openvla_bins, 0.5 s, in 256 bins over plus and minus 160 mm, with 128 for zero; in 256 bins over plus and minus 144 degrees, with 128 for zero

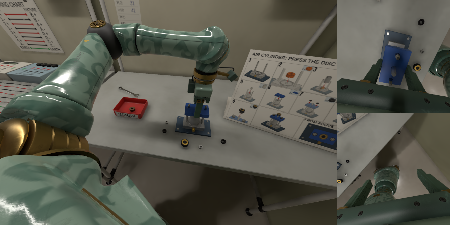R 398 79 108, 0 72 69, 75 46 -48, 110. L 109 -14 434, 0 72 69, -18 68 -71, 54. Base. Head 42 44. Camera 396, 0 -72 -69

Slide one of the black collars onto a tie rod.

128 128 128 128 128 128 255 128 128 128 128 128 128 152 128 128 128 128 128
